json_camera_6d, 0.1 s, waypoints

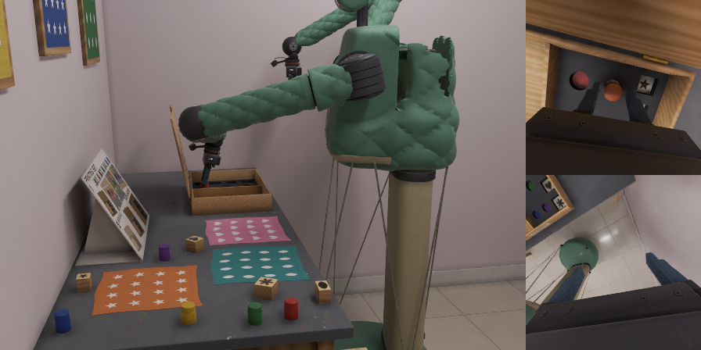R 134 -382 2497, 1 97 24, 9 -24 97, 110. L -248 22 2292, -25 95 19, -16 -24 96, 46. Base. Camera 635, -1 -97 -24
{"right": {"position": [0.134, -0.382, 2.497], "rotation": [-0.996, -0.009, 0.093, 0.092, -0.242, 0.966], "gripper": 0.110}, "left": {"position": [-0.248, 0.022, 2.292], "rotation": [-0.956, -0.205, -0.209, -0.159, -0.235, 0.959], "gripper": 0.046}, "base": [0.000, 0.000, 0.000]}

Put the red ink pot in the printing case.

{"right": {"position": [0.134, -0.382, 2.497], "rotation": [-0.996, -0.010, 0.092, 0.092, -0.244, 0.966], "gripper": 0.110}, "left": {"position": [-0.235, -0.027, 2.282], "rotation": [-0.956, -0.207, -0.210, -0.159, -0.238, 0.958], "gripper": 0.046}, "base": [0.000, 0.000, 0.000]}
